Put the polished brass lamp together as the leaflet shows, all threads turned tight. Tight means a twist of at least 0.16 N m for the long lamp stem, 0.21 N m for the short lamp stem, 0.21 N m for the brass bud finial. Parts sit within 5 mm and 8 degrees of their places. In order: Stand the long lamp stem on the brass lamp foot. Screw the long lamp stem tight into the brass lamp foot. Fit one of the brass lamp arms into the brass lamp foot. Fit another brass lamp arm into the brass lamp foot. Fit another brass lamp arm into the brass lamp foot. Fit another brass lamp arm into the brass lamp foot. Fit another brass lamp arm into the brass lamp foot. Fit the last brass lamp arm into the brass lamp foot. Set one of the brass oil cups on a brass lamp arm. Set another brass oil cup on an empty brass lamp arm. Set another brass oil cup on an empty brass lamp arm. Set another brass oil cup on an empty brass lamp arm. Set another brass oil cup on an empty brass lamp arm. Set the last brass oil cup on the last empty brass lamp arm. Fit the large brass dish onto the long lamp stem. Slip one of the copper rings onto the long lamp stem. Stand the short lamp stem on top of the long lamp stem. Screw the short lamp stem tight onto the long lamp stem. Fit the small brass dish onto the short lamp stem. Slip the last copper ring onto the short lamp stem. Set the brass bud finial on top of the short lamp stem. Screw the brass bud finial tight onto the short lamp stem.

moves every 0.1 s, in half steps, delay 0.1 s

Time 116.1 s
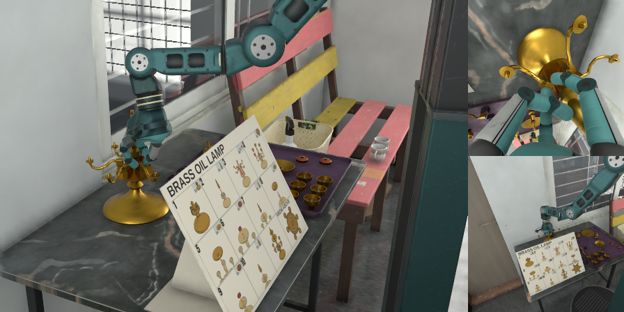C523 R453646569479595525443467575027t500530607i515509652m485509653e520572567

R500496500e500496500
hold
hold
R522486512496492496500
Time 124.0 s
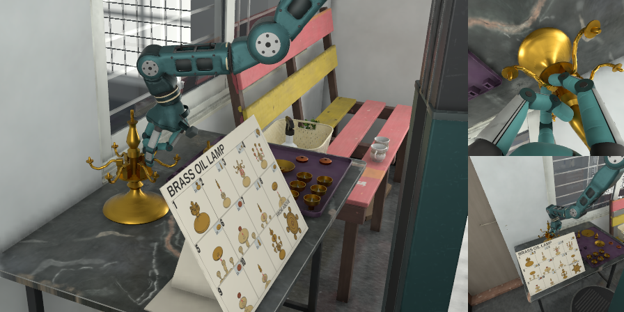C523 R458649580469595495408468477021t500530606i512507651m489506651e523573572

hold
Rt500500501i505503500m492505500
Ri508505500m491505499
Ri510506499m491505499
Ri507504500m494504500
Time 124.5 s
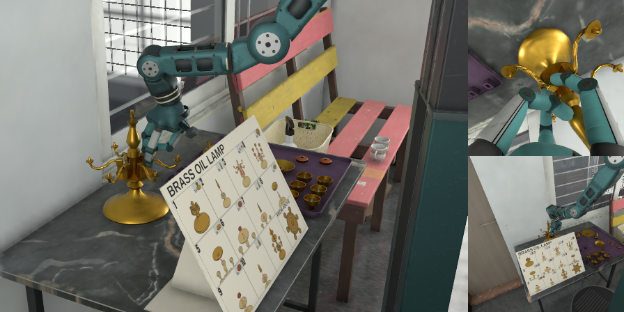C523 R458649580469595495408468477029t500529607i517510651m484510650e523573572

Rt500500499i499500501m499501502
Rt500500498i495497501m503498503
Rm508495501
Rm509495501
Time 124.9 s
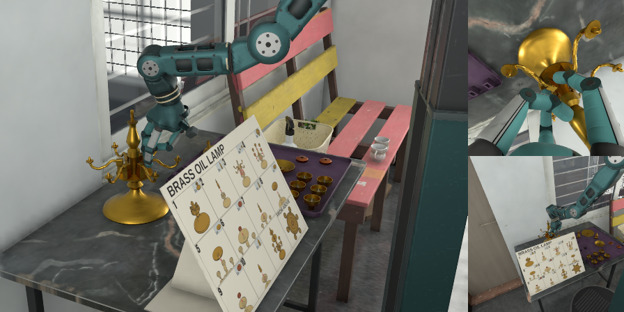C523 R458649580468595495408468477030t500530605i518510652m483510652e523573572

Rt500500501m504498500
Rm498501500
Rt500500502m494503499
Rt500500501m492505498
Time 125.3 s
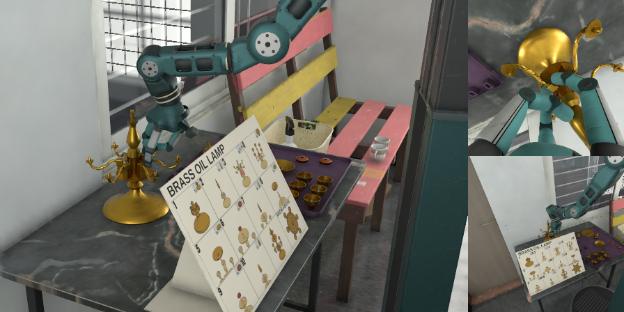C523 R458649580469595495408468477025t500530606i516509652m487507652e523573572

R500496500t500486524i497499501m501500500
R502478502498504500500t500454543i502501501m498501501
R508460506496514502500t500446540i508504500m494503501
R528466518486540506500t500458521i513507500m489507500
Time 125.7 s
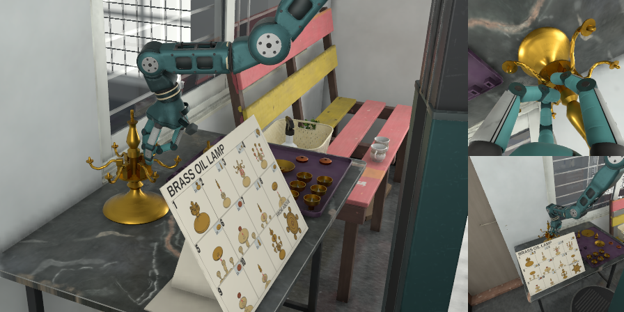C523 R458646580468595495408468479010t500503640i516509653m483510652e524573572

R548482532476568510500t500475506i513507500m488507500
R566496540472582512500
R576498542472586512500
R584496540472588508500t500497500
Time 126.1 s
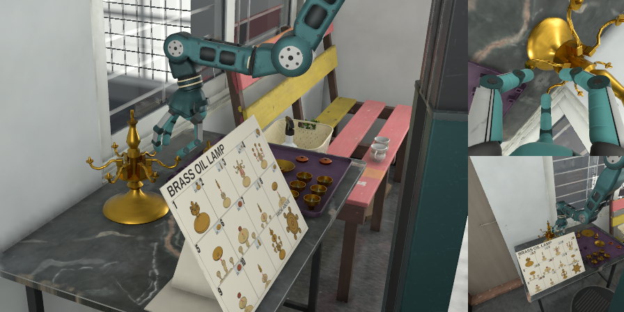C523 R469642587459591498413462532049t500468652i529517652m471517652e538580576

R592492540474588504500
R598488538476588500500
R602484536476588496500
R604480530476588492500
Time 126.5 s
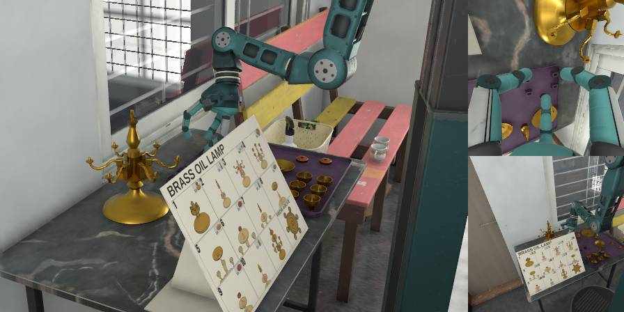C523 R489639596459591508454472584052t500466652i530517652m470517652e559587574

R604478524476588488500
R602476520476588486500
R600476518478586484500
R594478518478586480500
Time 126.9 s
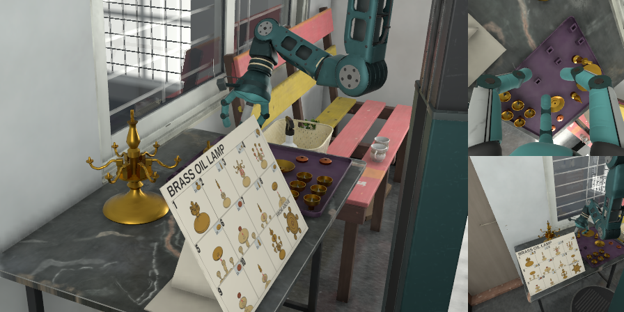C523 R512634601475596513514491599052t500466652i530517652m470517652e573588566

R590480518476586480500
R584484520476586482500
R574492518480582482500
R552512512486562486500
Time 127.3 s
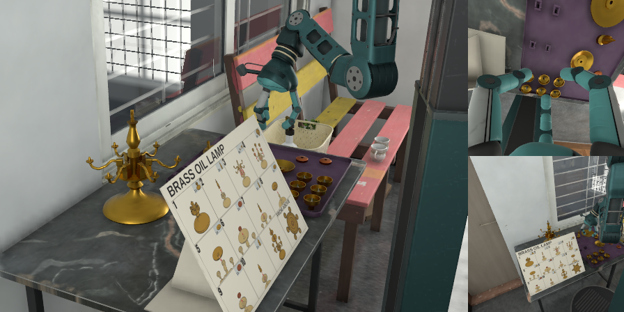C523 R531630604494600505570501571052t500466652i530517652m470517652e577587558

R530528506492538492500
R512524502498518496500
R504510502
hold
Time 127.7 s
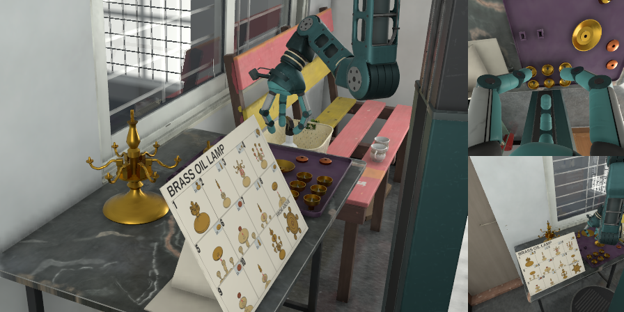C523 R537634605500600500586500551052t500466652i530517652m470517652e577587554

hold
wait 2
R498498500
hold
hold
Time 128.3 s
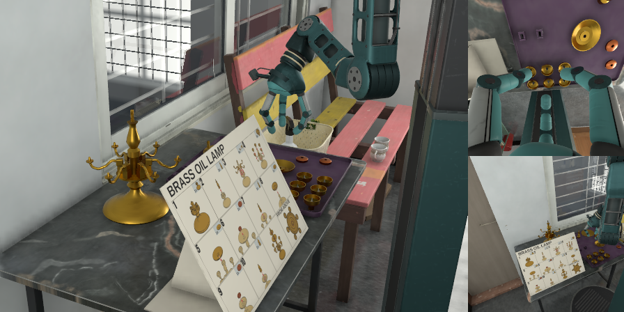C523 R537634606500600500586500552052t500466652i530517652m470517652e577587554

R500500502
hold
hold
B498500504
B492500515
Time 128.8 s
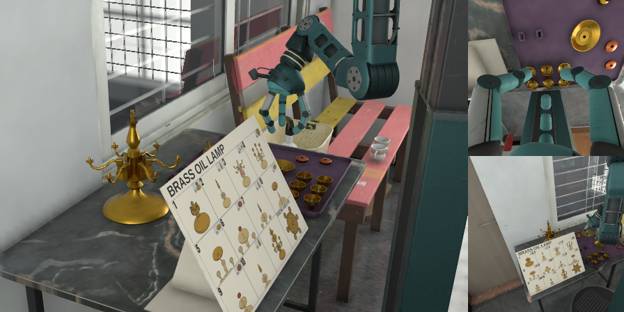C523 R537634606500600500586500552052t500466652i530517652m470517652e577587555

B484500531
R504498498 B476499547
B470498560
R504498496 B466498567
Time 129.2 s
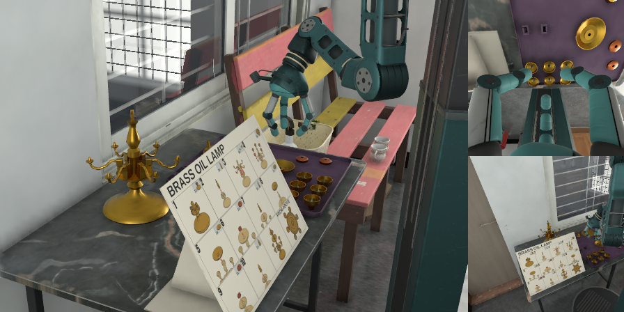C523 R539634601500600500581500558052t500466652i530517652m470517652e584587553

B464498569
B464498569
B467498566
B471498557
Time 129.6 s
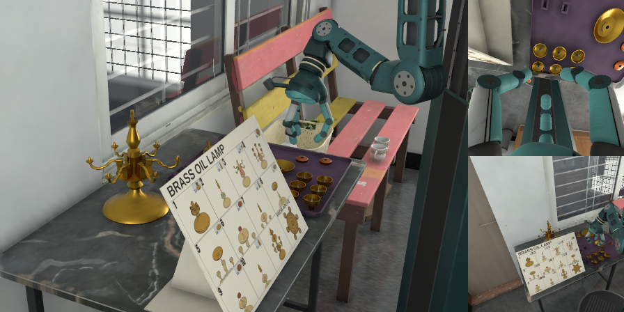C523 R549634589500600500568500574052t500466652i530517652m470517652e602587551

B478499544
R497502501 B485499527
B493499512
R495502502
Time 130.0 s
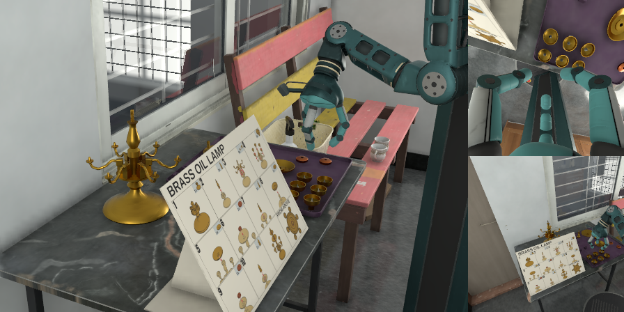C523 R557634582500600500557500582052t500466652i530517652m470517652e614587552

hold
hold
hold
hold
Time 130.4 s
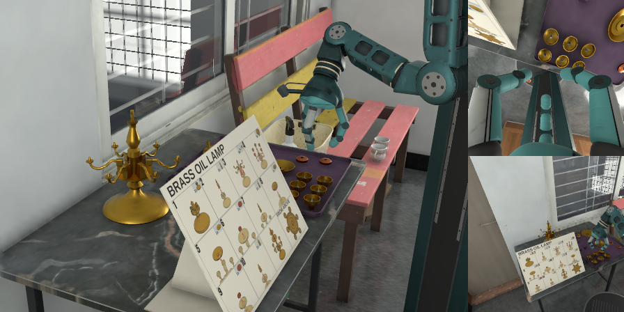C523 R556634582500600500556500583052t500466652i530517652m470517652e614587552

R500530500500502500500
R496564498
R497598497500504500500
R497616497500506500500
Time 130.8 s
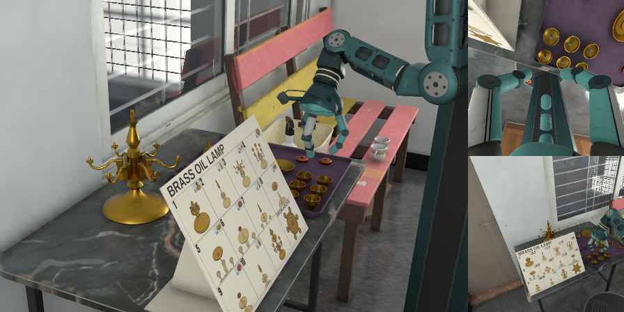C523 R556641582500600500557500582052t500466652i530517652m470517652e615587552

R499604497
R500578500
R502542501
hold
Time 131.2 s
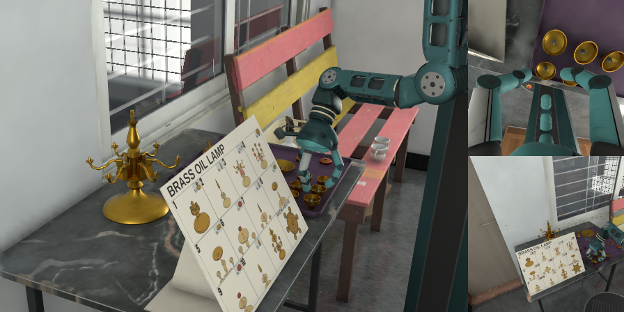C523 R556663582501600500559500581052t500466652i530517652m470517652e613587553

hold
hold
R499510497499502502500
R497520497
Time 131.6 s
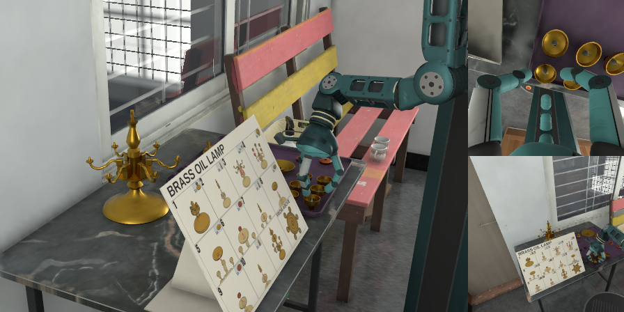C523 R556664582500600500559500580052t500466652i530517652m470517652e613587553

R496526498500502500500
R497530501
R500528500
R501520498
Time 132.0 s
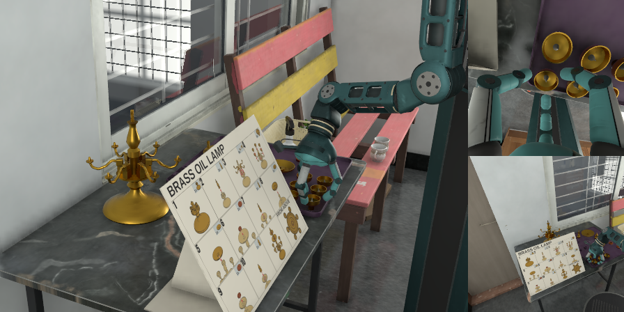C523 R555670581500600500560500580052t500466652i530517652m470517652e612587555

R500510500
hold
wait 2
Rt500504500i495497500m504497500
Rt500510500i490494500m509495500
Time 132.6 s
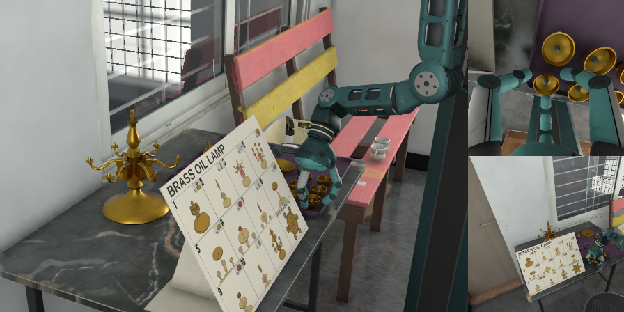C523 R555672581500600500560500580052t500466652i530517652m470517652e611588555

Rt500511500i490494500m510494500
Rt500501500i498499499m502499499
Rt500503498i494497497m505497497
Rt500506497i490494495m509495495
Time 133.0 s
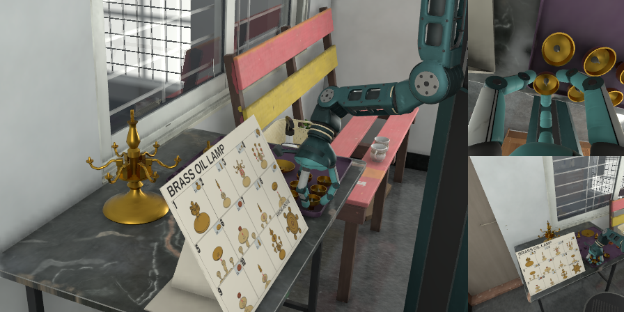C523 R555672581500600500560500580038t500473653i524514653m476514653e611588555

Rt500508497i489494496m510494496
hold
hold
R500480500
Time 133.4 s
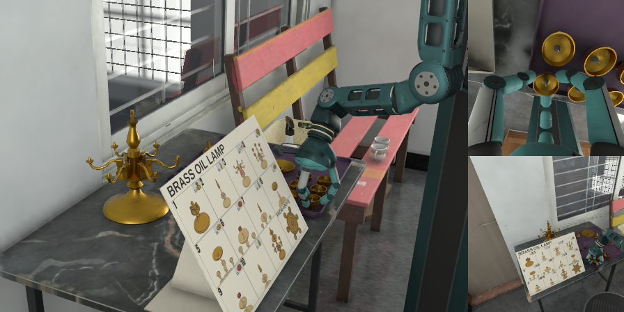C523 R555672581500600500560500580036t500473652i523513652m477513651e611588555

R497458503500502500500
R481436518496516498500
R460418534493530497500
R438408544493534497500
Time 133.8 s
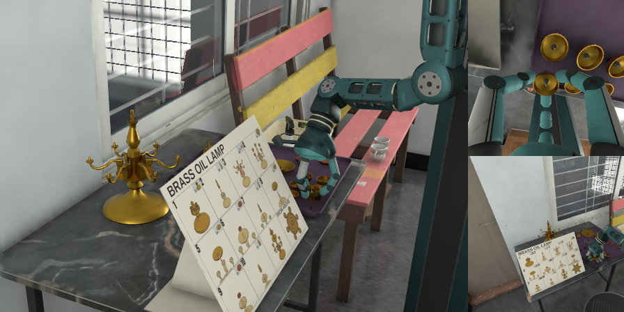C523 R554664583500600499564501577036t500473652i523513652m477513651e612587555

R423406544495532496500
R413406537499526497500
R404408526501522498500
R400416511502520501500
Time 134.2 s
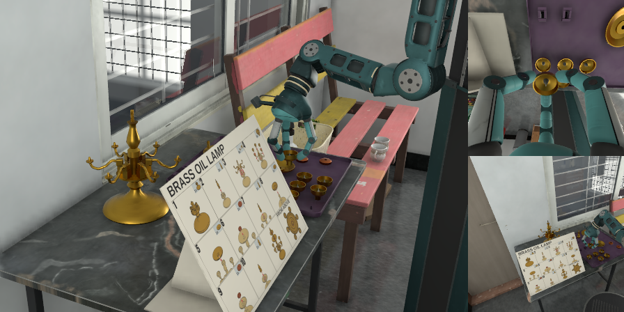C523 R538644592502600496580501560036t500473652i523513652m477513651e602588563

R395422498504520502500
R389428487504524502500
R385434478504528502500
R381446472503530503500
